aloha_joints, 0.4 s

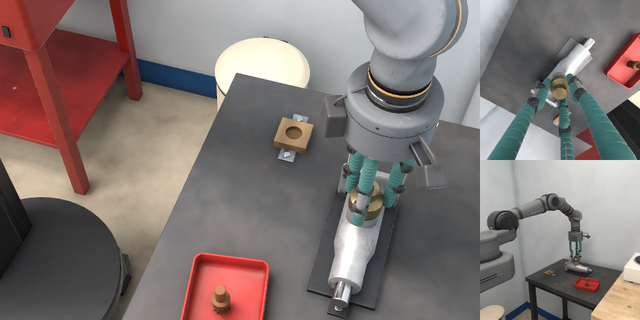R joints -23 32 66 57 -19 68 161, 690 -13 98, 0 0 -100, -14 -99 0, 40. Torso joints 826. Camera 687 -506 792, -19 57 -80, 95 31 0
[-0.408, 0.559, 1.149, 0.987, -0.327, 1.182, 2.805, 0.32, 0.826]

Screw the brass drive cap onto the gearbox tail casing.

[-0.409, 0.560, 1.150, 0.989, -0.326, 1.178, 2.806, 0.40, 0.826]
